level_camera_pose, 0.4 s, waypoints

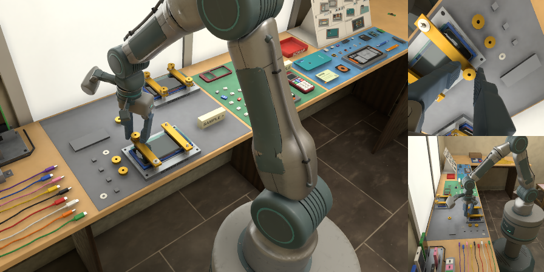R -163 702 746, -5 100 2, -95 -6 32, 32. Base. Camera 760, 4 68 73, 100 -6 0
R459675436495600502405494532032 B500500500

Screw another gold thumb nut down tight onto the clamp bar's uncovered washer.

R459675437494600502405494532032
